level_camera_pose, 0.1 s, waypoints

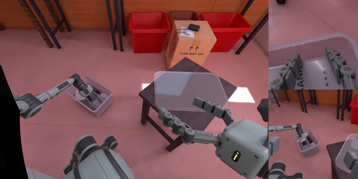R 107 277 141, -55 40 73, 83 36 42, 116. L -271 826 437, 54 75 -38, -57 0 -82, 50. Camera 947, -1 82 57, 100 1 0
R527569285445540573583536542116 L432707359554575462443500418050

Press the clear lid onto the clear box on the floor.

L436707356555574461442500418049
